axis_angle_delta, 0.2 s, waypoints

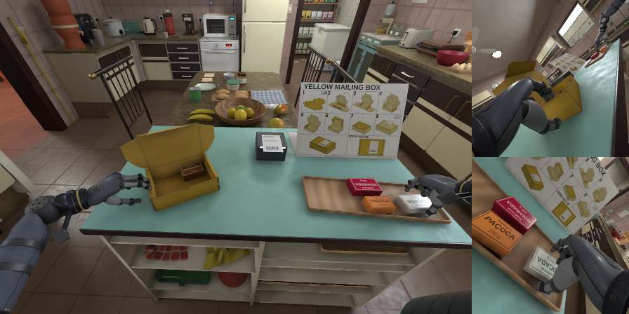R 311 -694 34, 8 -12 -99, 95 -28 11, 49, tips 15 2 125, 15 91 125, 6 43 74, -10 40 66, -22 39 60. L 601 125 55, 20 -69 -69, -14 68 -72, 45, tips 15 -17 125, 24 -77 125, 7 -77 125, -10 -41 66, -21 -39 60. Base. Head -19 40. Camera 130 -28 535, 73 -25 -64, -32 -95 0

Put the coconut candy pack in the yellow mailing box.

right position: 0.1 0.0 -0.3; rotation: -0.10 0.11 0.99 0.5; gripper: 5.0; thumb: 0.0 -0.1 0.0; index: 0.0 0.0 0.0; middle: 0.0 0.0 0.0; ring: 0.0 0.0 0.0; little: 0.0 0.0 -0.1
left position: 0.0 0.1 -0.5; rotation: 0.87 0.48 0.08 0.9; gripper: 3.1; thumb: 0.0 0.0 0.0; index: 0.0 0.2 0.0; middle: -0.1 0.7 -0.2; ring: 0.0 0.0 -0.1; little: 0.0 0.0 -0.1
base: 0.0 0.0 0.0
